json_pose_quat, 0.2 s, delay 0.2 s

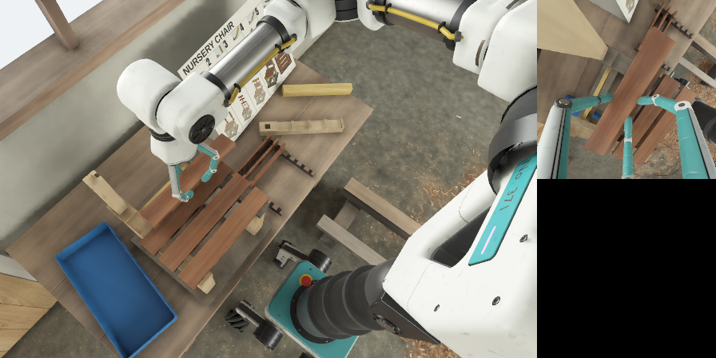R 449 35 247, -9 0 -100, -100 1 9, 47, tips 0 -35 199, 22 17 198, -21 17 198. Base. Camera 176 205 966, 18 -36 -92, -79 -60 8
{"arm": {"position": [0.449, 0.035, 0.247], "rotation": [0.032, 0.703, -0.710, -0.033], "gripper": 0.047, "thumb": [0.000, -0.035, 0.199], "index": [0.022, 0.017, 0.198], "middle": [-0.021, 0.017, 0.198]}, "base": [0.000, 0.000, 0.000]}

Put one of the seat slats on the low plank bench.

{"arm": {"position": [0.392, -0.069, 0.261], "rotation": [0.025, 0.706, -0.707, -0.029], "gripper": 0.032, "thumb": [0.000, -0.022, 0.197], "index": [0.016, 0.009, 0.196], "middle": [-0.016, 0.009, 0.196]}}
